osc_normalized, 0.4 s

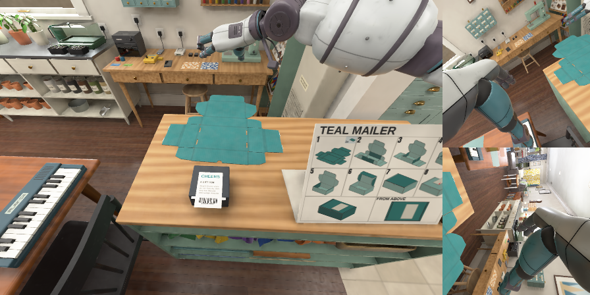R 842 18 306, 77 17 -61, -10 98 14, 119, tips 21 -14 152, 30 130 154, 6 130 154. L 458 479 465, 0 0 -100, -100 0 0, 119, tips 21 14 152, 30 -130 154, 6 -130 154. Base. Head 2 49. Camera 210 2 522, 66 2 -75, 3 -100 0

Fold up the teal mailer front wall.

[-0.172, -0.150, -0.306, -0.011, 0.679, -0.241, -1.00, 0.000, 0.000, 0.000, 0.000, 0.000, 0.000, 0.000, 0.000, 0.000, 0.000, 0.000, 0.000, 0.000, 0.000, 0.000, -1.00, 0.000, 0.000, 0.000, 0.000, 0.000, 0.000, 0.000, 0.000, 0.000, 0.000, 0.000, 0.000, 0.000, 0.000]
